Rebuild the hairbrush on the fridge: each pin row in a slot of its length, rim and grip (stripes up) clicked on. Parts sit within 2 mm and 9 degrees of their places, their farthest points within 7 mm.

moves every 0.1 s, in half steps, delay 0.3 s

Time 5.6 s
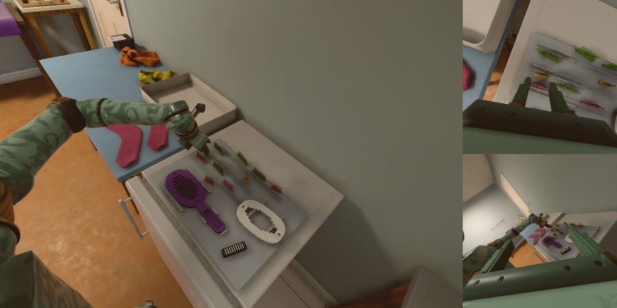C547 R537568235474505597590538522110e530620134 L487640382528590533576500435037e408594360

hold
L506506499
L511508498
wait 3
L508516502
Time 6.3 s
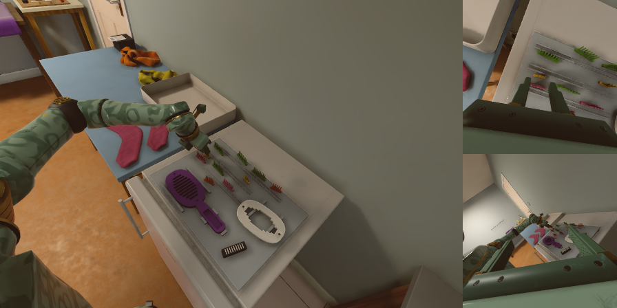C547 R537568235474505597590538522110e530620134 L488640382528590533576500435037e408594360

L510526505499498503500
L512532509
L512532509
L510530508
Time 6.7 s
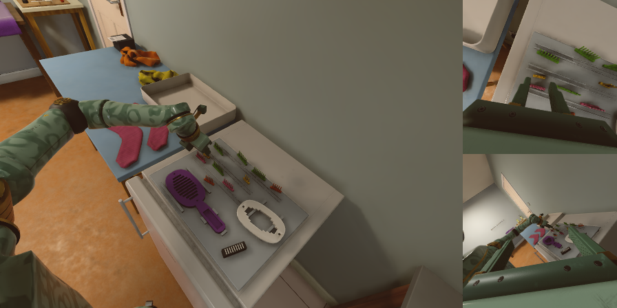C547 R537568235474505597590538522110e530620134 L488642382528590533576500435037e409594360

L509524506
L509516504
L507512500
hold
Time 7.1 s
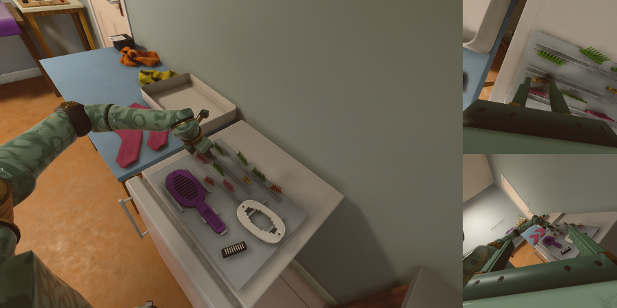C547 R537568235474505597590538522110e530620134 L490647384527590533577501436037e411597359

hold
L504504500500500500476
hold
hold
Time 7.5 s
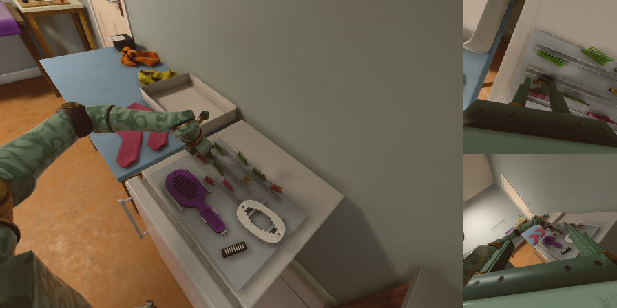C547 R537568235474505597590538522110e530620134 L490648385527590533577501436037e411597359

L506506499498500501500
hold
L504506500498500501492
hold
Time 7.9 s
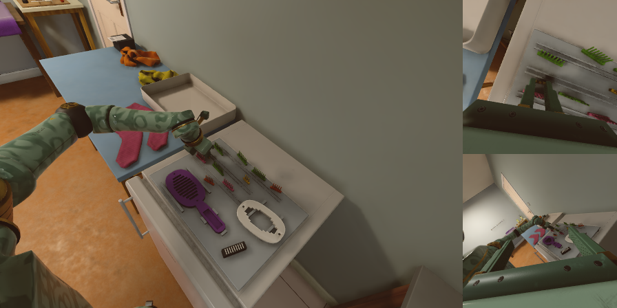C547 R537568235474505597590538522110e530620134 L490648385527590534577501436019e411597359

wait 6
L504496500
L504484500
L506468499
L505458497500504500500
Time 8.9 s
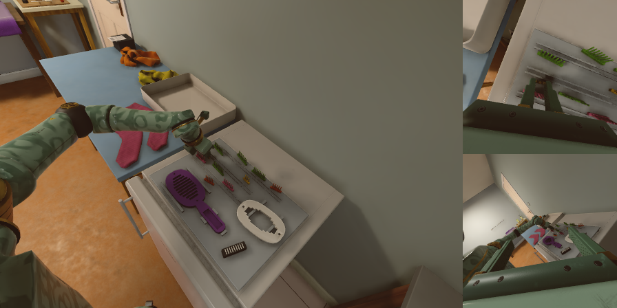C547 R537568235474505597590538522110e530620134 L490648385527590533577500436018e411597359

L503464486500516500500
L502474473498530501500
L499490456498550501500
L497500441498570501500
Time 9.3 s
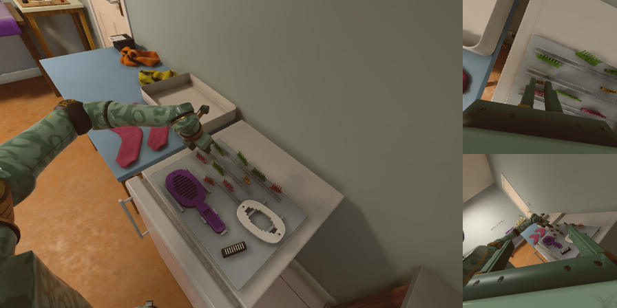C547 R537568235474505597590538522110e530620134 L490641384528590533576500435018e411595360

L495506430498580501500
L495506426497584499500
L495506423497584499500
L495506423497584499500
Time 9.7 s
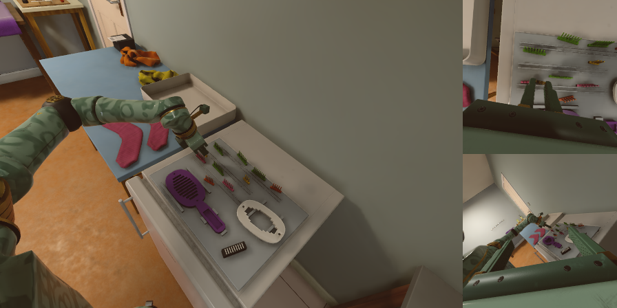C547 R537568235474505597590538522110e530620134 L488637375537590522549501413018e404592360

L495506423498586501500
L493506424498584501500
L496506428498580501500
L495510435498572501500e465480493
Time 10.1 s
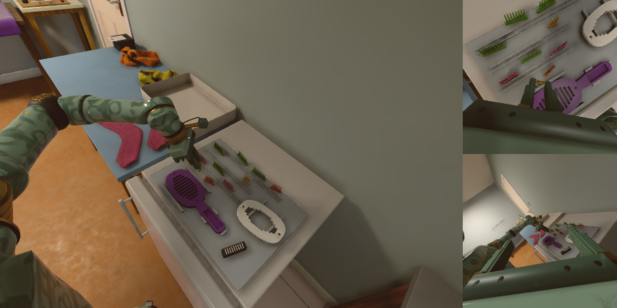C547 R537568235474505597590538522110e530620134 L486637359543590496489501401018e398591359

L500516453497550502500
L503520470497530502500
L507526484498514501500
L507528493
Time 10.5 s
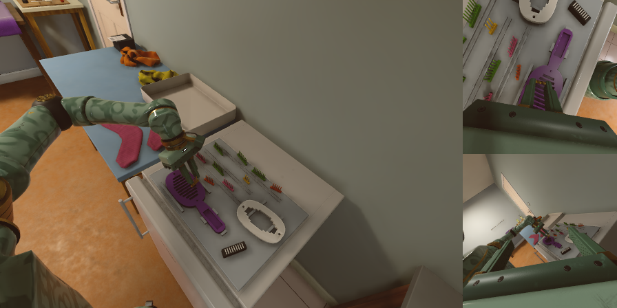C547 R537568235474505597590538522110e529620134 L483638344534590474436501423018e401591359

L507522496
L506516499
hold
hold
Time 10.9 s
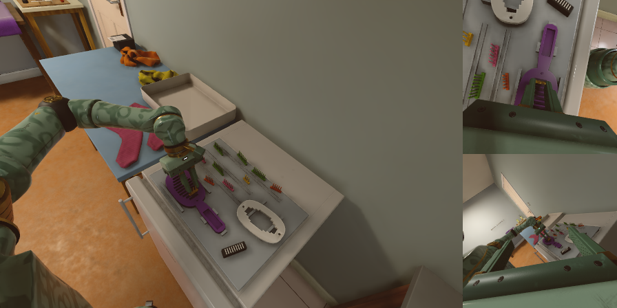C547 R537568235474505597590538522110e529620134 L483642340529590468426500432018e403593359

hold
hold
hold
hold
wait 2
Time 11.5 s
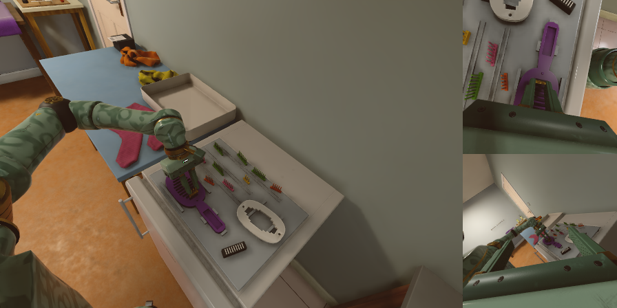C547 R537568235474505597590538522110e529620134 L483643340530590469426501432018e403593359

hold
L505504497
L505504492
L505504490
L506508494498502501500
L506510499
L504514500
L503516498
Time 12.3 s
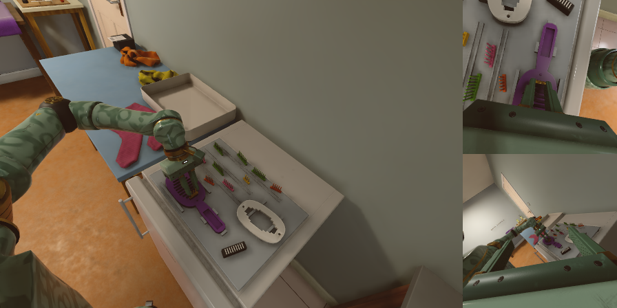C547 R537568235474505597590538522110e529620134 L483643339530590469426501432018e403593359

L504516500
L504514500
L504514500
L503512498
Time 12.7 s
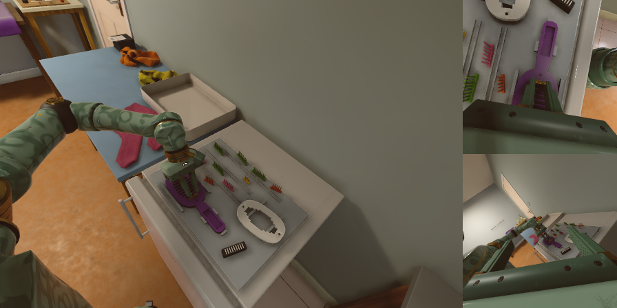C547 R537568235474505597590538522110e529620134 L483645339529590468426500433018e404594359

hold
L506506499
hold
hold
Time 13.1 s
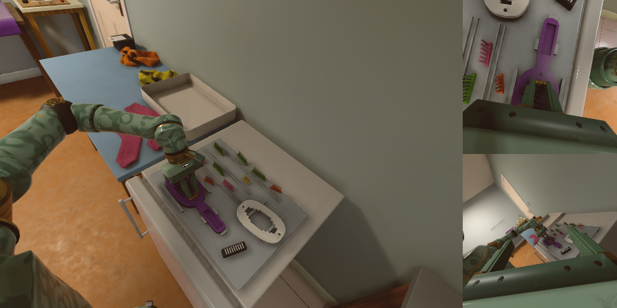C547 R537568235474505597590538522110e529620134 L483647339529590468426500433018e403595359

L504506500501500502510
L504506500501500502507
hold
hold
hold
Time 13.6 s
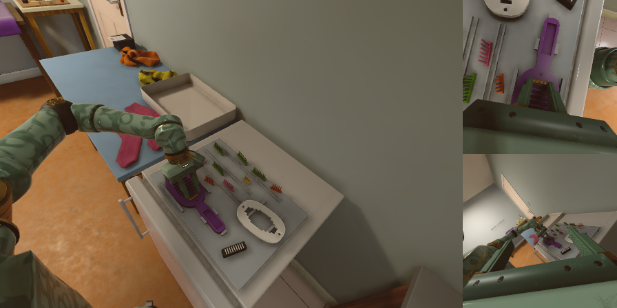C547 R537568235474505597590538522110e529620134 L483647339529590469426500433028e403595359

hold
L503496501
L500488504
L496478509
L495472510498498501500
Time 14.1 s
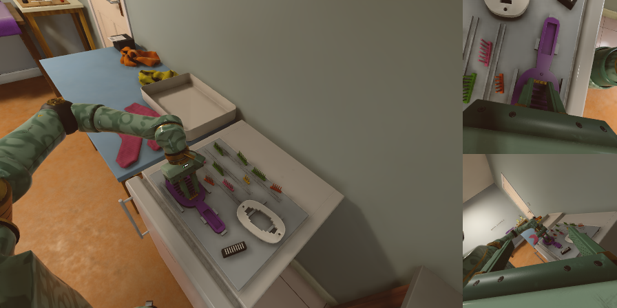C547 R537568235474505597590538522110e529620134 L483647339529590469426500433025e404595359

L500476512498484501500
L507484512498466501521
L516494514499442503500
L522502517499424503500
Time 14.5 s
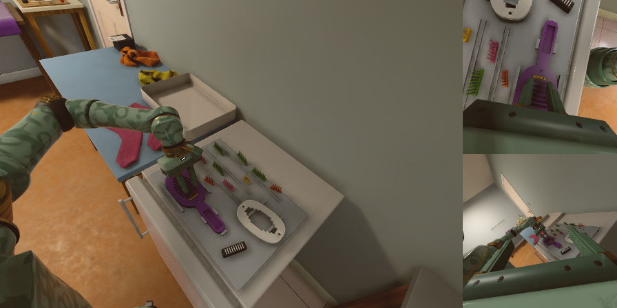C547 R537568235474505597590538522110e529620134 L482641341530590469428500431025e402592359

L524508516498414504500
L527508517498408504500
L528506516500408504500
L528506516500408504500
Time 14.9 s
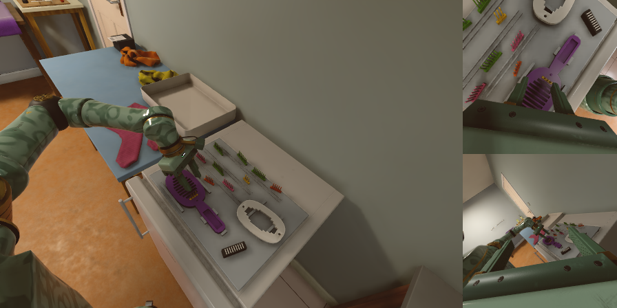C547 R537568235474505597590538522110e529620134 L484639345540591486467500405046e399591359

L527506517499408503500
L525506518499408503500e506492501
L524504516499418503500e504492502
L522504512499430503500
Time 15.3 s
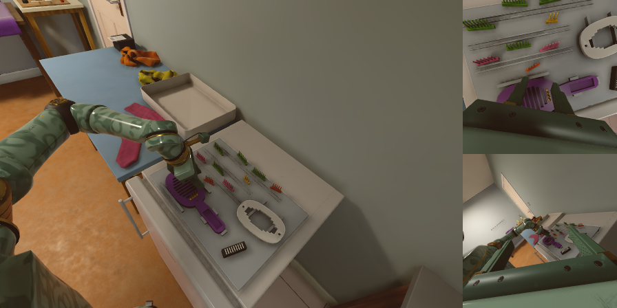C547 R537568235474505597590538522110e529620134 L489639348538591513535499406046e406595359

L517504508499452503500
L512504504499476503500
L507504500500492500500
L504504500500498500500
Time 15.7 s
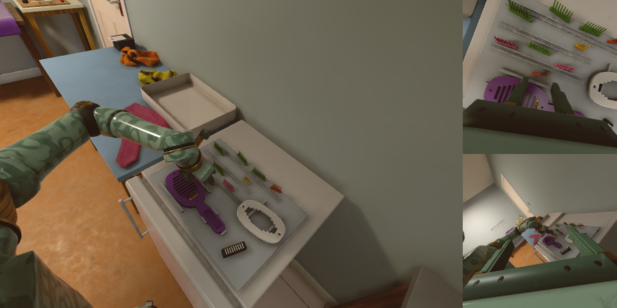C547 R537568235474505597590538522110e530620134 L492639351524592531580499440046e420596360

hold
hold
L508518502
L510528505498502501500
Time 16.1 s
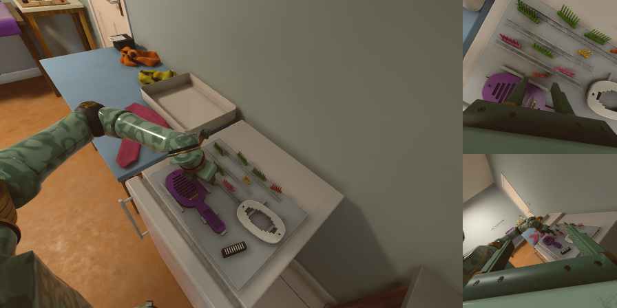C547 R537568235474505597590538522110e530620134 L493639352522592533584500446046e424596359

L511534510
L512538512
L512534509
L511526507
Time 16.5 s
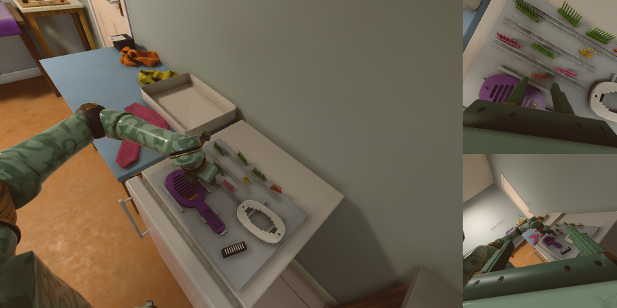C547 R537568235474505597590538522110e530620134 L493643353521592533584500445046e424597359

L509518506
L507512503
hold
L506506499
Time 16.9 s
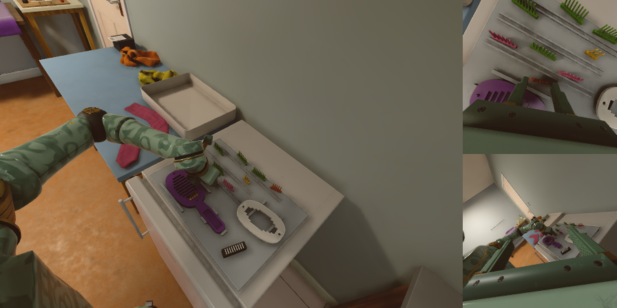C547 R537568235474505597590538522110e530620134 L494648355521592532584500445046e423600359

L506506499500500500477
hold
hold
hold
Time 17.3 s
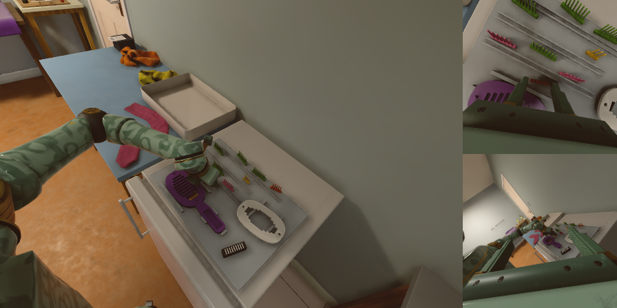C547 R537568235474505597590538522110e530620134 L495649355522592533584500445045e423600358

hold
L504504500498500501492
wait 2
L507506500
L507504500
L506494499
L504482500
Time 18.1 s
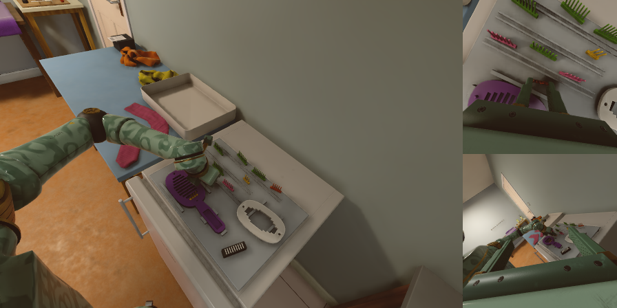C547 R537568235474505597590538522110e530620134 L494649355522592532584500445029e423600359

L504468500500502500500
L506458499500504500500
L502462496498516501500
L498474492498532501500
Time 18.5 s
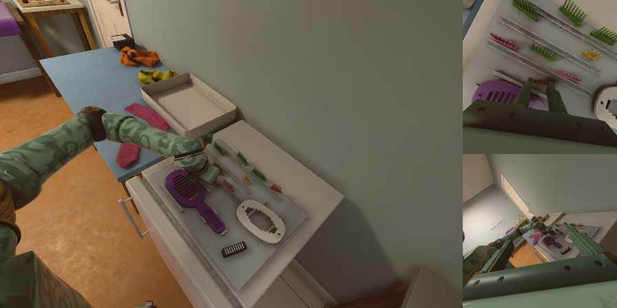C547 R537568235474505597590538522110e530620134 L494646355522592532583500445029e423599359

L493488488498554501500
L488500484498572501500
L484504482498584501500
L482504478497588499500
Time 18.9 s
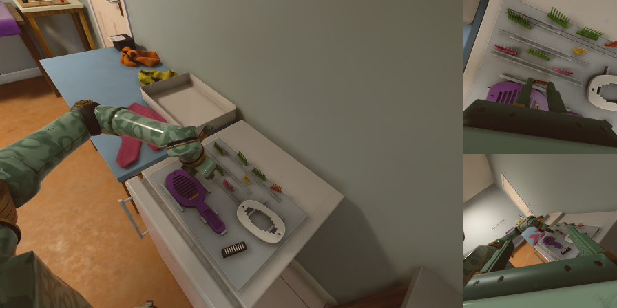C547 R537568235474505597590538522110e530620134 L493638353527592528572500431029e421595360

L484506477497590499500
L484504477497590499500
L482504478498590501500
L483504480498588501500
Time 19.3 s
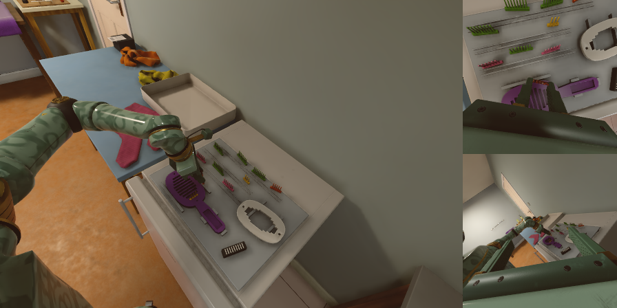C547 R537568235474505597590538522110e530620134 L488637349538592507518500402029e408593360

L485506479498584501500
L486508481498576501500
L493516485498554501500
L500524488500532500500
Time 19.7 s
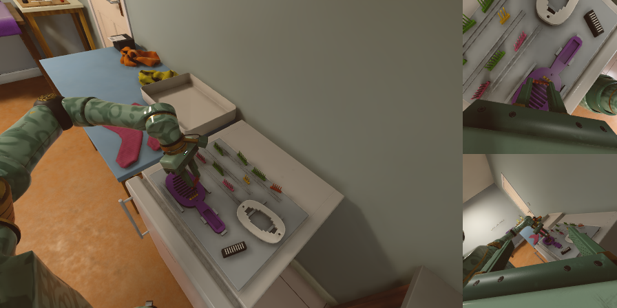C547 R537568235474505597590538522110e530620134 L483637344534592482454500411029e402591359

L505530492500516500500
L507532496
L506528499
L506520499
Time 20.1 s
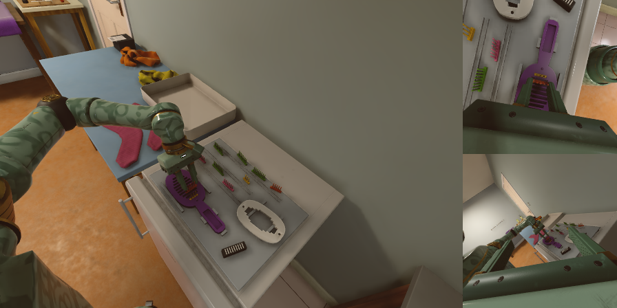C547 R537568235474505597590538522110e530620134 L481640342527592472426500432029e403592360

hold
hold
hold
hold
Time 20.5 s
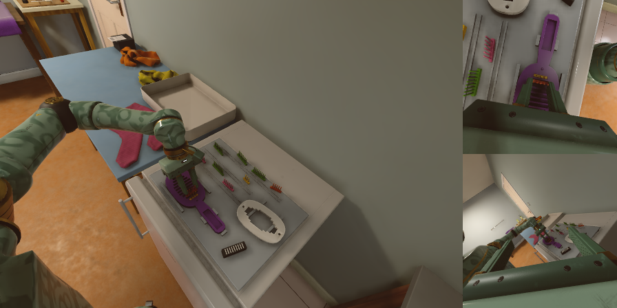C547 R537568235474505597590538522110e530620134 L481644341526592471426500433029e403594359

hold
L504506500
L503508498
L505510497
L506512499
L504512500
L504512500
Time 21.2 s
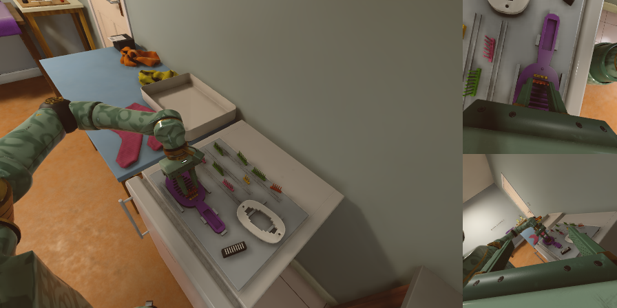C547 R537568235474505597590538522110e530620134 L481645341526592471426500433029e403594359

L504514500
L504514500499500503500
L506512499
hold
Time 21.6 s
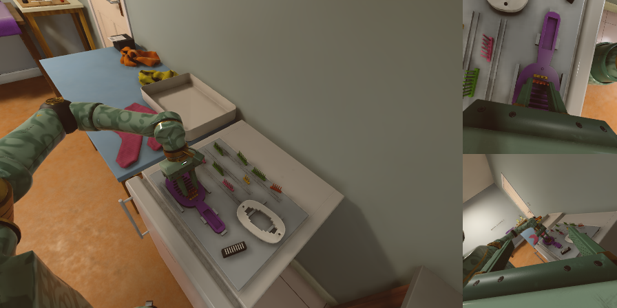C547 R537568235474505597590538522110e530620134 L481646341526592471426500433029e403594359

hold
L503504498
hold
L504504500500500500510
L504506500500500500507
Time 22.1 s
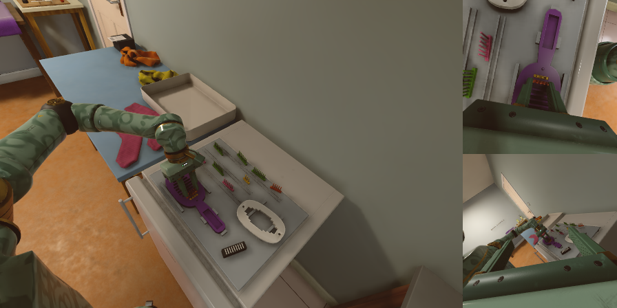C547 R537568235474505597590538522110e530620134 L482648341526592472426500433029e404595359

hold
L506504499
hold
hold
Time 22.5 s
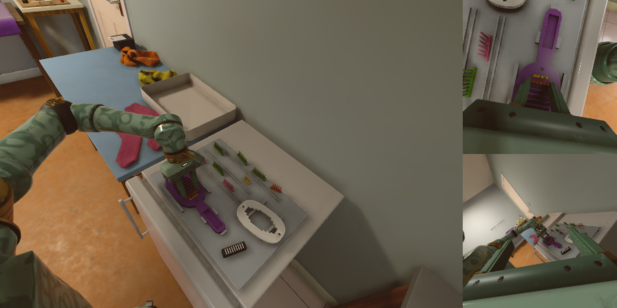C547 R537568235474505597590538522110e530620134 L481648341526592472426500433036e403595359

hold
L503496501
L500488504
L498478508498500501500
L497472511498498501500
L506476510498486501500
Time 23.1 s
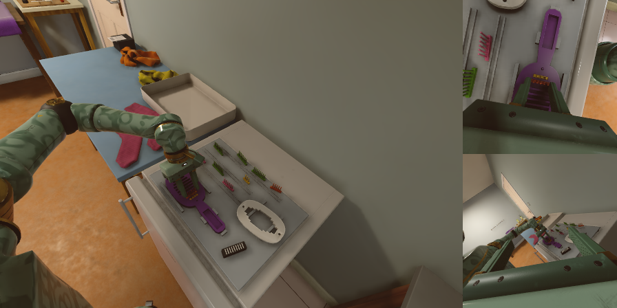C547 R537568235474505597590538522110e530620134 L481647341526592472426500433036e403594359

L519484507500470500521
L536494509500448500500e450476491
L547502508500430500500
L555506509499422498500
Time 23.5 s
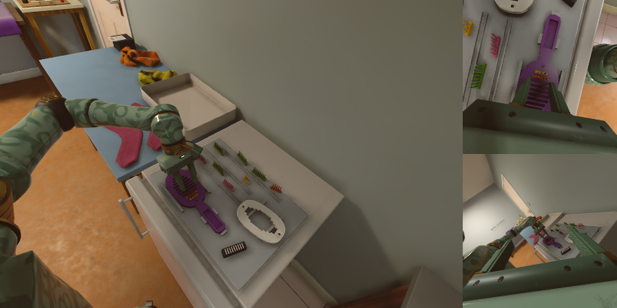C547 R537568235474505597590538522110e530620134 L480641343527592473429500429036e402592359

L556508508499418498500
L555506509500416500500
L556506508500416500500
L556506508499416498500
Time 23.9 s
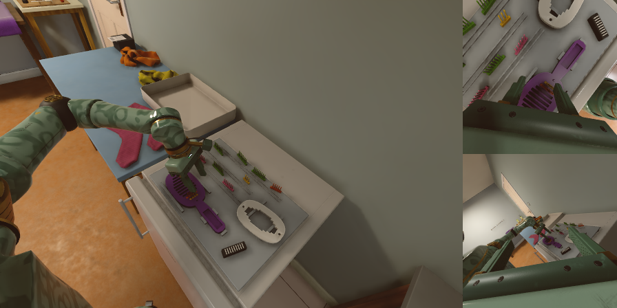C547 R537568235474505597590538522110e529620134 L489640345538592489470501405057e405593360

L556506510499418498500
L550504509502424499500
L544506506502436499500e506494501
L531504505500458500500e484486505
